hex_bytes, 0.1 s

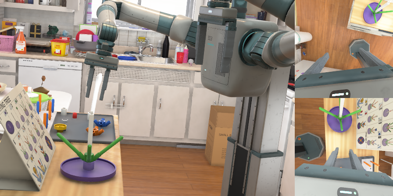R -175 403 1759, -12 96 -24, -99 -10 8, 44. L 203 176 1313, 0 100 0, -42 0 91, 128. Camera 1519, 2 22 98, 100 -9 0

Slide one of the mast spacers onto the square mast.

6C484C81781B838806A707FE8067FE800800800000
